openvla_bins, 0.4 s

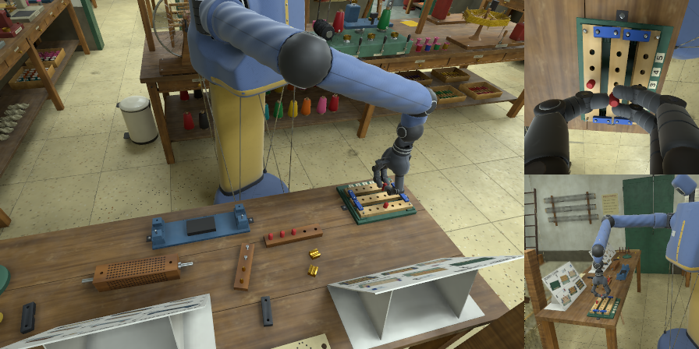R 464 50 1109, -2 73 68, -25 -66 70, 3, tips 0 -14 158, 15 11 160, -15 11 160. Base. Camera 880, 2 -73 -68

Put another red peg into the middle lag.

144 140 150 128 128 128 0 128 128 128 128 128 128 128 128 128 128 128 128
